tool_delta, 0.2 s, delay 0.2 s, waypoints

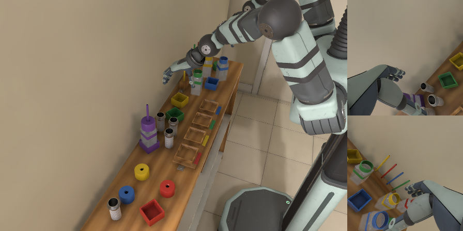R 244 661 1221, 0 100 0, -93 0 37, 81, tips 13 -10 103, 18 89 104, 3 90 105, -11 90 102. L 36 615 841, 0 100 0, 93 0 -37, 81, tips 13 10 103, 18 -89 104, 3 -89 105, -11 -90 102. Base. Camera 875, 1 68 73, 100 -2 0

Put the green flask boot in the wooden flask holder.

R504498498500500500500 L496502499500500500500 B500500501
